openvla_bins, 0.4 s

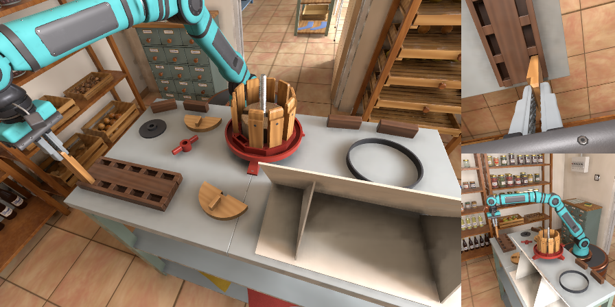R -425 0 549, 10 67 74, -31 72 -61, 8. Camera 508, -10 -67 -74

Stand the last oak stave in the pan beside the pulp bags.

155 85 90 123 97 93 0
